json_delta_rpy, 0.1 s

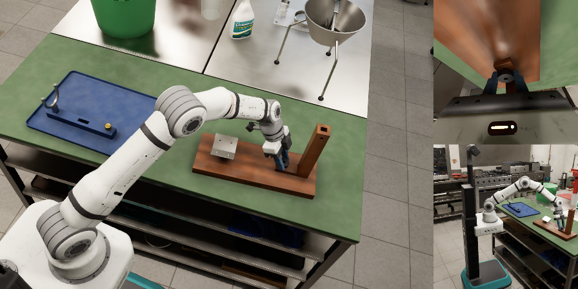R 607 -429 64, -5 -47 -88, 100 -10 0, 34. Base. Camera -197 -409 1124, 58 16 -80, 38 -92 10

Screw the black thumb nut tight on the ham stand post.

{"arm": {"grip": 0.43}}
